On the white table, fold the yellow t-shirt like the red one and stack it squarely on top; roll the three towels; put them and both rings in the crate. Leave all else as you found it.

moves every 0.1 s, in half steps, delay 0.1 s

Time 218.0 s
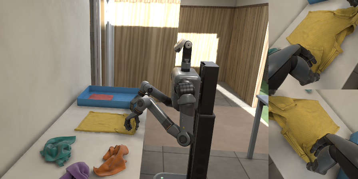C518 R510689699515599504404515475028t517525624i526570625m506569625r485569621e601682718 L503689622514599494589485458028t516475624i526431625m506431624r485431621e584681572

R492462505502496498500 L492464497500504498500
R492466505502496498500 L492468497500504498500
R494480503500496498500 L494480497
hold
L500498500
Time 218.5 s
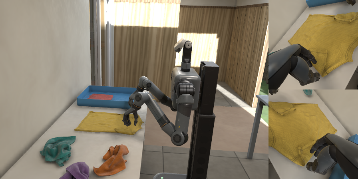C518 R509681700516599505406517471028t517525624i526569625m506569625r485569621e592682719 L501681621515599492588483455028t516475624i526431625m506431624r485431621e576681574

hold
B501500500
B510500500
B524500500
R494502501 B538500499
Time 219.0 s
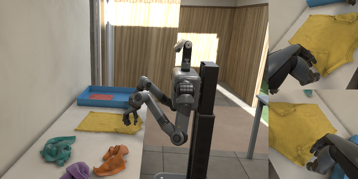C518 R508681700516599505406517471028t517525624i526569625m506569625r485569621e590683719 L501680621515599492588483455028t516475624i526431625m506431624r485431621e574681574

B545500499
B543500499
B530500499
B513500499
hold
